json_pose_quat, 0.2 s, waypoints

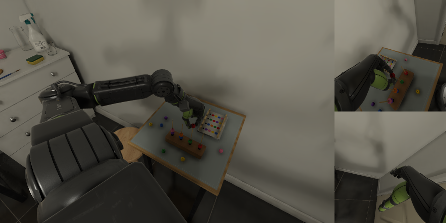R 465 -266 395, 0 0 -100, 100 0 0, 96, tips 15 -12 123, 21 106 124, 4 106 125, -13 107 122, -28 104 102. L 395 310 161, -4 -15 -99, -97 25 0, 5, tips 15 -32 124, 16 -59 125, 7 -45 63, -10 -43 56, -22 -42 51. Base. Head 51 46. Camera 72 64 635, 43 55 -72, 78 -62 0
{"right": {"position": [0.465, -0.266, 0.395], "rotation": [0.001, -0.707, -0.707, 0.001], "gripper": 0.096, "thumb": [0.015, -0.012, 0.123], "index": [0.021, 0.106, 0.124], "middle": [0.004, 0.106, 0.125], "ring": [-0.013, 0.107, 0.122], "little": [-0.028, 0.104, 0.102]}, "left": {"position": [0.395, 0.310, 0.161], "rotation": [0.063, 0.610, -0.788, 0.047], "gripper": 0.005, "thumb": [0.015, -0.032, 0.124], "index": [0.016, -0.059, 0.125], "middle": [0.007, -0.045, 0.063], "ring": [-0.010, -0.043, 0.056], "little": [-0.022, -0.042, 0.051]}, "base": [0.000, 0.000, 0.000], "head": [0.897, 0.797]}

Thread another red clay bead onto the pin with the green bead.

{"right": {"rotation": [0.001, -0.707, -0.707, 0.000]}, "left": {"position": [0.395, 0.310, 0.157], "gripper": 0.000, "thumb": [0.016, -0.042, 0.121], "index": [0.018, -0.049, 0.122], "middle": [0.007, -0.045, 0.062], "ring": [-0.010, -0.043, 0.055], "little": [-0.021, -0.041, 0.051]}, "head": [0.896, 0.797]}
